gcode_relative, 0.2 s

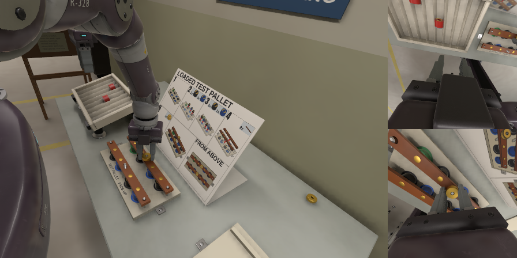R 391 135 66, -1 -1 -100, 82 -57 -1, 29. L 321 442 265, 1 0 -100, 0 -100 0, 40. Base. Camera 192 -302 514, 54 61 -57, 79 -60 11

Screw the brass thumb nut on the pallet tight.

T1 G91 G1 X-0.3 Y0.4 Z0.0 A0.0 B0.0 C-0.1 S24.7
